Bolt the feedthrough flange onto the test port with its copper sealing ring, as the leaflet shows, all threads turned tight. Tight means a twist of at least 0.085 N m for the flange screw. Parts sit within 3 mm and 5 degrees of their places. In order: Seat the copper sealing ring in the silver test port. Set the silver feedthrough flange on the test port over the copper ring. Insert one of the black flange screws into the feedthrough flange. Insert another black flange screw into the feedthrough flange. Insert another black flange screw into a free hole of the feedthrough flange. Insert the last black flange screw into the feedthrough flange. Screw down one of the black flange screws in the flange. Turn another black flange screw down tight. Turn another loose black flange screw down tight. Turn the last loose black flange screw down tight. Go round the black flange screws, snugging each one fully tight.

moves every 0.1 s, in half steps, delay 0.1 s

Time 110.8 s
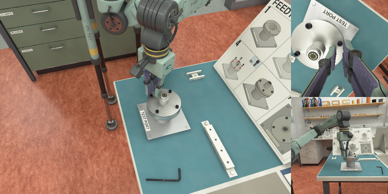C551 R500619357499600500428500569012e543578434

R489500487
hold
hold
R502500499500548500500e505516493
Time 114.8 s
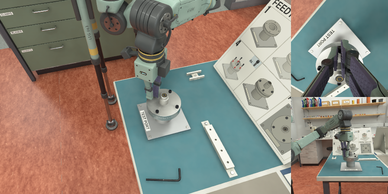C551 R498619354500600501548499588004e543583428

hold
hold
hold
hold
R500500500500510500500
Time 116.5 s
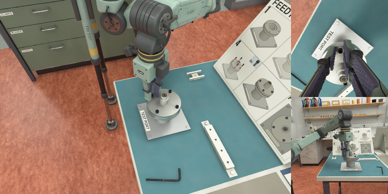C551 R498619354500600501561499579015e544585427

R503450501500492500500
R507438501500476500500
R521446506500450500500
R541470511500420500500
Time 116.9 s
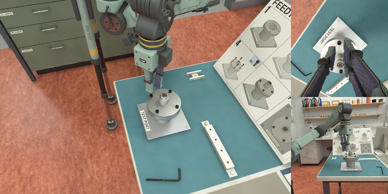C551 R499608354500600501550500587015e541580427

R554502516500404500500e498468556
R560528518500396500500
R546546513499412498500
R526556507499442498500
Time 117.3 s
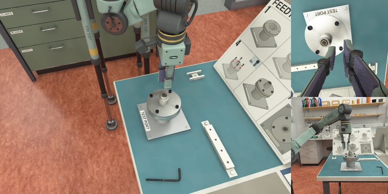C551 R511610358500600500480500598015e541573437

R511550504500470500500e516528510
R504532500500488500500e518536496
R500516500e511524495
Re504510498
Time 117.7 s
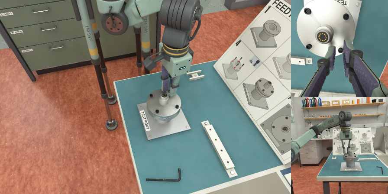C551 R513619358500600500460500592015e544577440

hold
hold
hold
R500500500500500500485
hold
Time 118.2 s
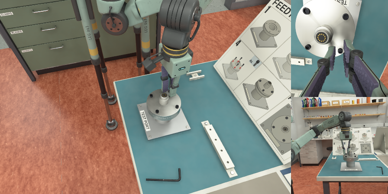C551 R513619358500600500461500592015e544579440

hold
hold
hold
hold
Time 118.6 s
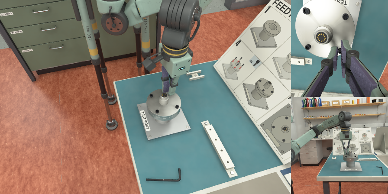C551 R513619358500600500461500592005e544579440

hold
hold
R499500498500506500500
R499500498500514500500
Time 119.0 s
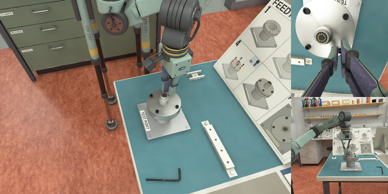C551 R513619358500600500461500592005e544579440

R499500498500518500500
R499500498498520501500
R499500498498522501500
R499500498500520500500
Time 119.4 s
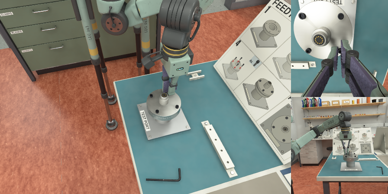C551 R513619358500600500474500597005e545580439

R499500498500520500500
R499500498500522500500
R499500498500522500500
R499500498500520500500
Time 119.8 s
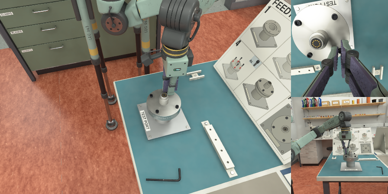C551 R513619358500600500490500600004e545582438

R499500498498520501500
R499500498498520501500
R499500498500520500500
R499500498500522500500
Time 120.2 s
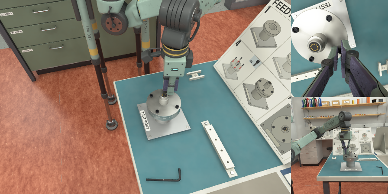C551 R513619358500600500505500600004e546584438

R499500498500522500500
R499500498498520501500
R499500498498520501500
R499500498500520500500e499494503
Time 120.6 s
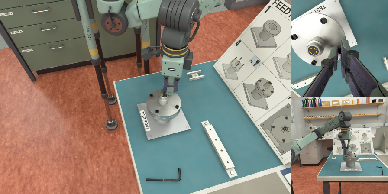C551 R512619358500600500521500598004e546586437

R499500498500520500500e495480507
R499500498500520500500e495482509
R499500498500520500500
R499500498500522500500
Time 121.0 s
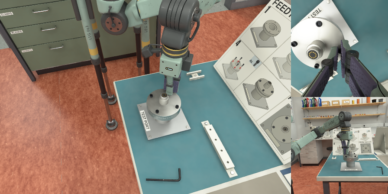C551 R512619358500600500536500593004e546583438

R499500498500522500500
R499500498498520501500
R499500498498520501500
R499500498500520500500
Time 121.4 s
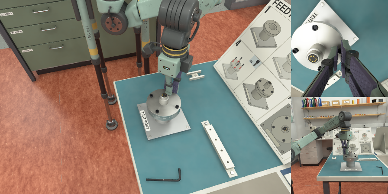C551 R512619358500600500550500587004e546585437

R499500498500522500500
R499500498500522500500e499496503
R499500498500520500500e494478510
R499500498500520500500e494480512
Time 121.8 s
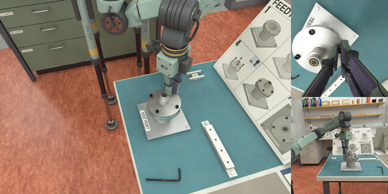C551 R512619358500600500563500577004e546586437

R499500498498522501500
R499500498498520501500
R499500498500520500500
R499500498500522500500
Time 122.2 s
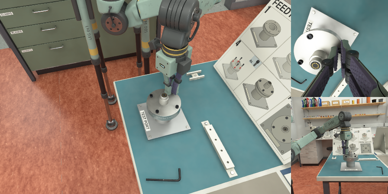C551 R512619358500600500574500567004e546584438

R499500498500518500500
R499500498498512501500
R499500498498508501500
R499500498500508500500
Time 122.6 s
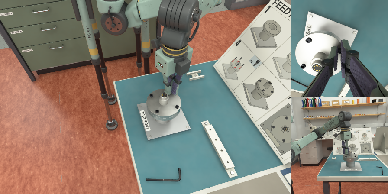C551 R512619358500600500581500558004e546585437

R499500498499508498500
R499500498499508498500
R499500498500508500500
R499500498498508501500
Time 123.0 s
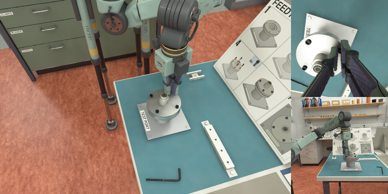C551 R512619358501600500585499553004e546586437

R499500498498506501500
R499500498500506500500
R499500498500508500500e498494501
R499500498498508501500e497488508
